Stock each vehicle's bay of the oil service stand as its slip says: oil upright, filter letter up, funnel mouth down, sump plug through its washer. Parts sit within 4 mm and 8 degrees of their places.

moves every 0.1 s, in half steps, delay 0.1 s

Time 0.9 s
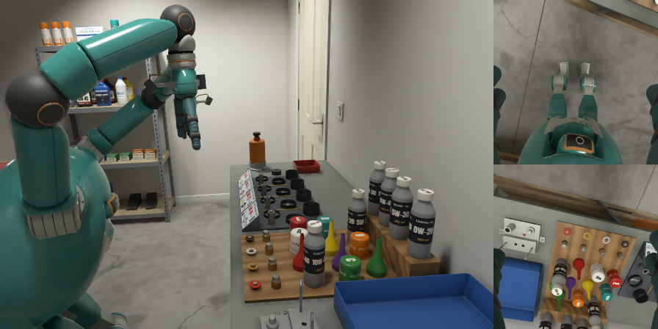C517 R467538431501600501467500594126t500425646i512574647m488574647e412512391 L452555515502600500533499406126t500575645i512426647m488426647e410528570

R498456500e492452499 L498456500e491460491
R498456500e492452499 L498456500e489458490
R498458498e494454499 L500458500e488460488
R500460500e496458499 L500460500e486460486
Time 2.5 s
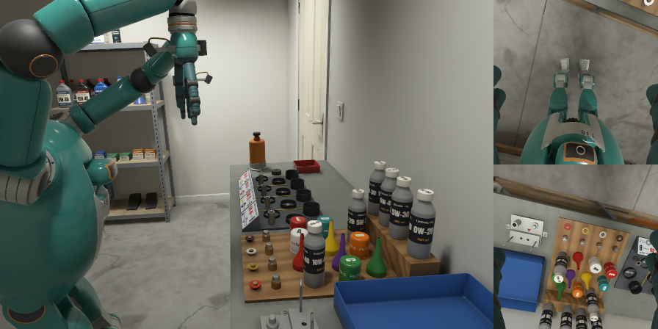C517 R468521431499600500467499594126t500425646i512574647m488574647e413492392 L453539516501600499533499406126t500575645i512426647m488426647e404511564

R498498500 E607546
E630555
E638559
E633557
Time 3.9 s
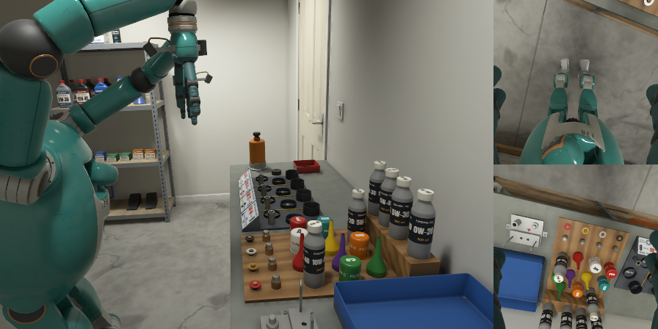C517 R468521431499600500467499594126t500425646i512574647m488574647e413492392 L453539516501600499533499406126t500575645i512426647m488426647e404511564

L495494545503494496500e471478532
L490490571505490493500e452468548
L488492590506488490500e440464555
L485488598506486490500e430464558
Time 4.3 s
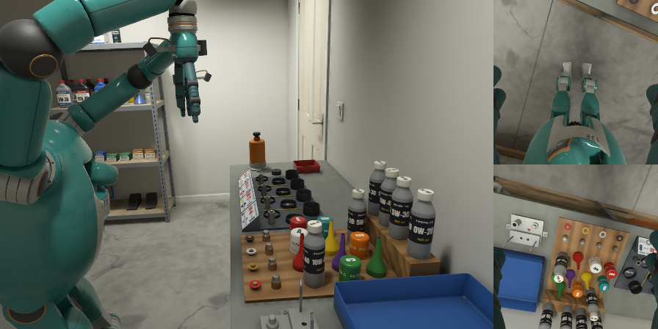C517 R468521431499600500467499594126t500425646i512574647m488574647e413492392 L452538525503600502537501407126t500575645i512426647m488426647e399507570

L485494603507486492500e437474553
L487494602507486492500
L487490602508486489500
L485496603508486489500
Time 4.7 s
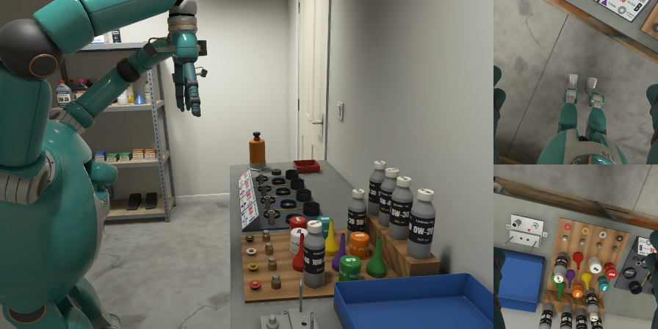C517 R468521431499600500467499594126t500425646i512574647m488574647e412492392 L449536546510599507547502412126t500575645i512426647m488426647e385502582

L485498603506486490500
L486498604506484490500
L487498602509484491500
L487500602509486491500e454510533
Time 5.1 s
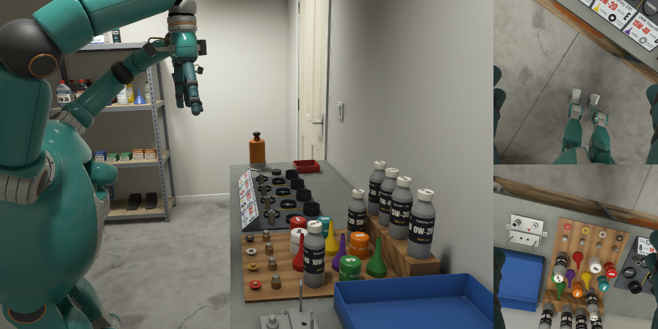C517 R468521431499600500467499594126t500425646i512574647m488574647e412492392 L446536568516598513556502417126t500575645i512426647m488426647e375505592

L486500600506486490500e452508530
L485498603508486489500
L485496603508486489500
L487504602507486492500
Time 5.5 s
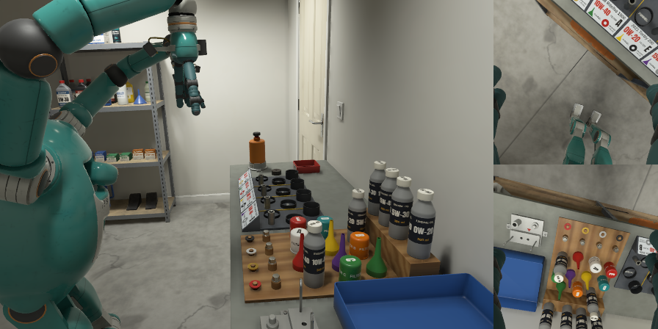C517 R468521431499600501467499594126t500425646i512574647m488574647e412491392 L443535590521595521565502424126t500575645i512426647m488426647e365507599

L489502601507486492500
L489498596508486489500
L486498591508486489500
L488500572505490493500
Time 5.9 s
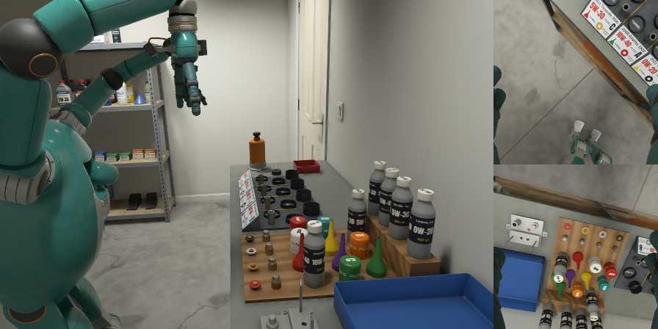C517 R468521431499600500467499594126t500425646i512574647m488574647e412492392 L440536612525593528573501431126t500575645i512426647m488426647e358511604

L493500550505492496500
L499500525
hold
L500500500
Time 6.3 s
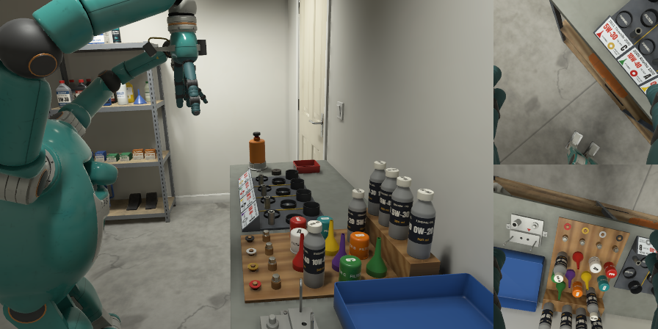C517 R468521432499600500467499594126t500425646i512574647m488574647e412492392 L439536624527591532577500436126t500575645i512426647m488426647e355513605

hold
hold
B503499495
B508498485
B514497473
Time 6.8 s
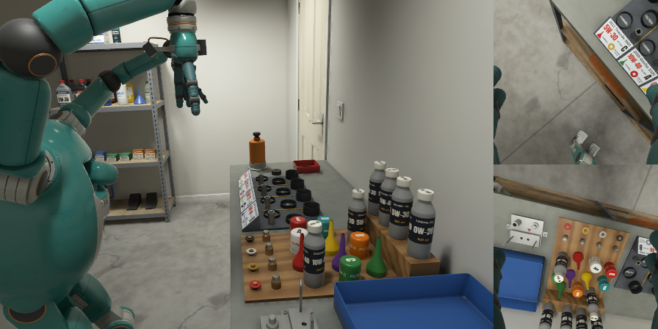C517 R468521431499600500468499595126t500425646i512574647m488574647e412492392 L439536624527591532576500435126t500575645i512426647m488426647e356513605

B520495463
B526494454
B530492444
B534491436
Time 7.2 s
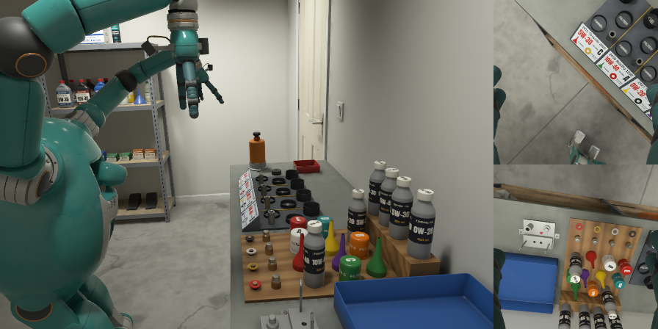C517 R471521420499600500478499597126t500425646i512574647m488574647e411492387 L462536614530591529569500428126t500575645i512426647m488426647e377513605

B537489430
B540489426
B541488423
B543488420
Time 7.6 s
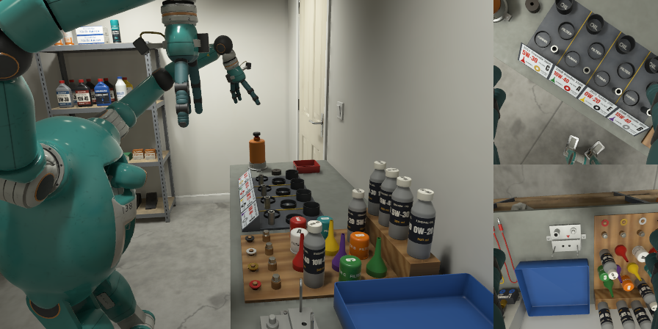C517 R473521397499600501498499600126t500425646i512574647m488574647e408492377 L504536589535591522553500415126t500575645i512426647m488426647e419513597

B543487419
B542488420
B540488424
B538489428
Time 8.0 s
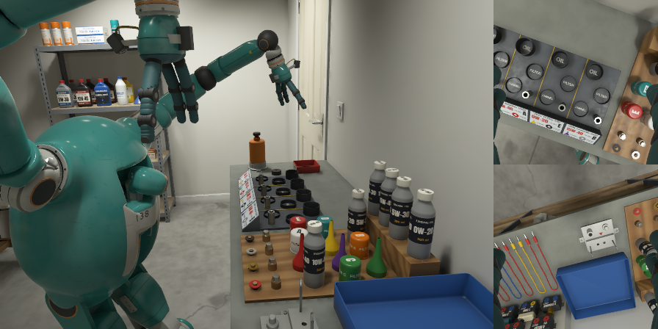C517 R470521370499600501522499598126t500425646i512574647m488574647e401492366 L546536550539591513532500405126t500575645i512426647m488426647e464513577

B535490433
B532492440
B528493449
B522494459
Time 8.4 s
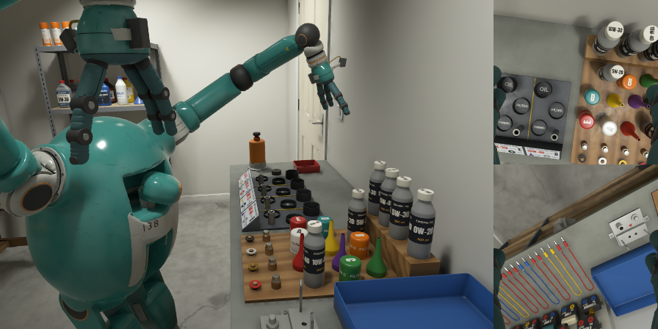C517 R462521348500600501541499591126t500425646i512574647m488574647e394492358 L572536509541591505512500401126t500575645i512426647m488426647e498513553

B517496468
B511497478
B505499490
hold
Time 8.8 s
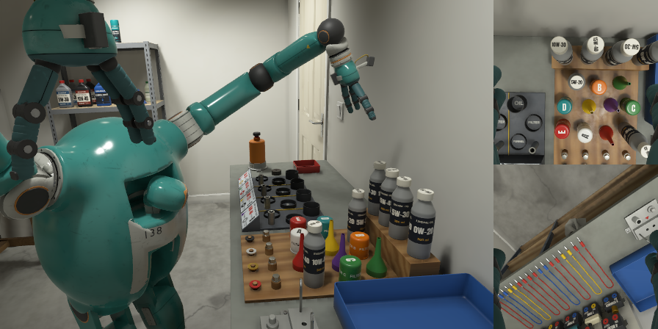C517 R456521338500600501550499587126t500425646i512574647m488574647e389492355 L582536487542591501502500400126t500575645i512426647m488426647e513513538

hold
hold
hold
hold
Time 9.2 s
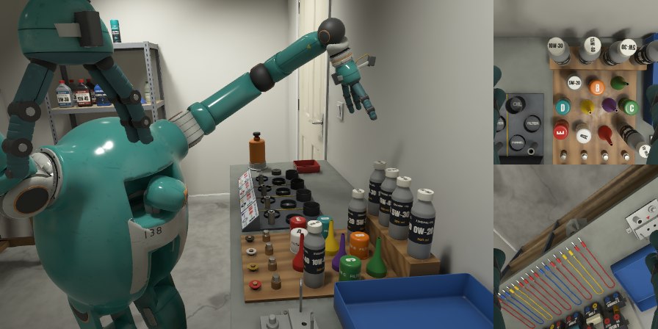C517 R455521338500600501550499587126t500425646i512574647m488574647e389492355 L582536487542591501501500400126t500575645i512426647m488426647e513513538

hold
hold
L510520484t500498500i500502500m500502500
L524544465500498500500t500490500i500510500m500510500
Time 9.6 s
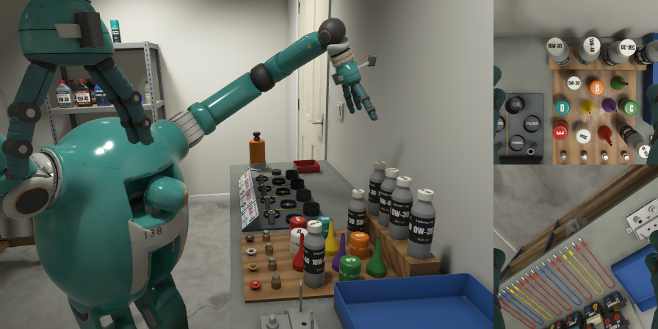C517 R456521338500600501550499586126t500425646i512574647m488574647e389492355 L582536486542591501501500400126t500575645i512426647m488426647e514513538

L536566450500492500500t500488500i500512500m500512500
L545576442500486500500t500489500i500511500m500511500
L546582436500482500500t500492500i500511500m500511500
L544580435500482500500t500494500i500511500m500511500
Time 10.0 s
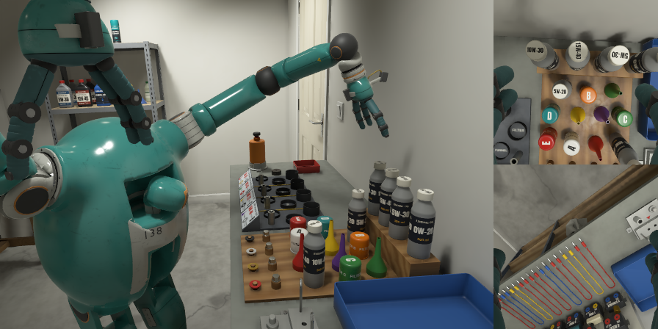C517 R456521338500600501550499586126t500425646i512574647m488574647e389492355 L589548477541591503507500400107t500563646i512438647m488438647e519516529

L544580437500482500500t500495500i500511500m500511500
L543576439500484500500t500494500i500511500m500511500
L536564450500490500500t500493500i500511500m500511500
L526548464t500492500i500511500m500511500
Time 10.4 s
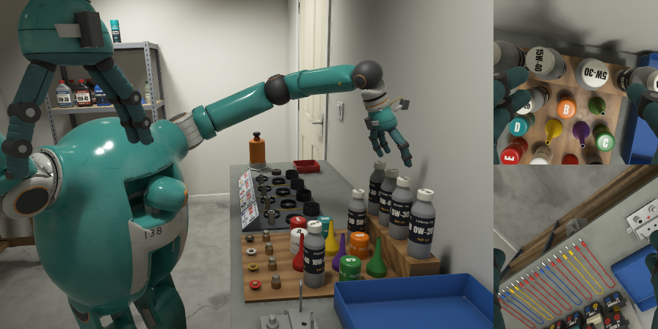C517 R456521338500600501550499586126t500425646i512574647m488574647e389492355 L599565463540591509520501402087t500556646i512452647m488452647e526523512

L513524481t500491500i500512500m500512500
Lt500491500i500512500m500512500
L500500500t500491500i500506500m500506500
Lt500491500i500505500m500505500
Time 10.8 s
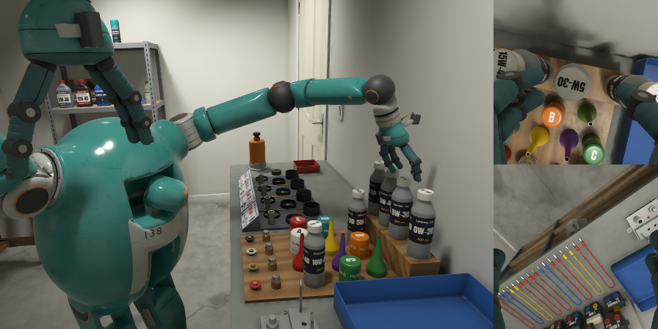C517 R456521338500600501550499587126t500425646i512574647m488574647e389492355 L602571458540591510522501402063t500545646i512465647m488465647e527526505

Lt500489500i500504500m500504500
Lt500499499i500502499m500502499
Lt500490498i500510498m500510498
L500500500t500495500i500501500m500501500
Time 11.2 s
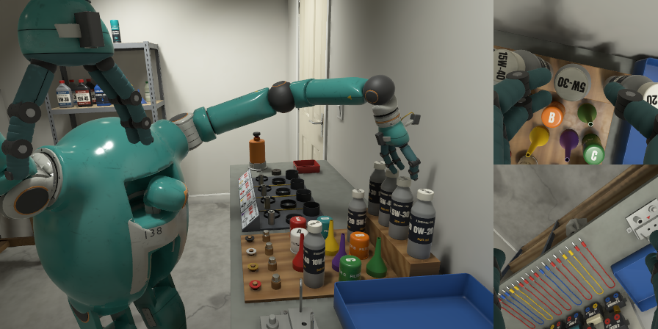C517 R456521338500600501550499586126t500425646i512574647m488574647e389492355 L603572458540591509522501402047t500535646i512471647m488471647e527526505

L503510503t500492499i500505499m500505499
L505520505t500499501i500497501m500497501
L505524505
L501524502
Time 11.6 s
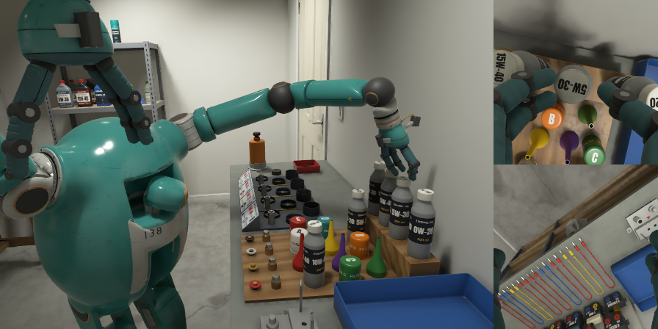C517 R456521338500600501550499586126t500425646i512574647m488574647e389492355 L603573459540591509522501402036t500528645i512475646m488475646e528527506

L500522500
L500518500
L500510500
L500504500
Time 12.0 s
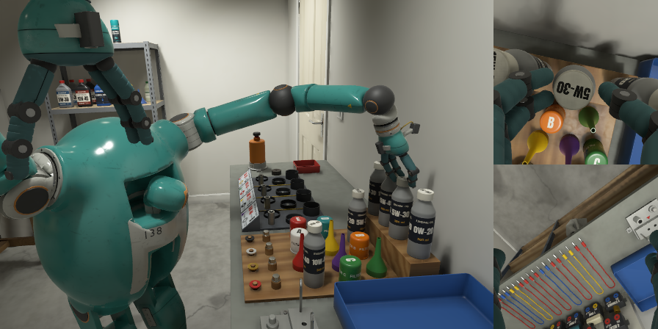C517 R456521338500600501550499586126t500425646i512574647m488574647e389492355 L603578459540591509522501402040t500530646i512472647m488472647e528529507

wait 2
Lt500494500i500506500m500506500
hold
Lt500494500i500506500m500506500
Lt500494500i500506500m500501500
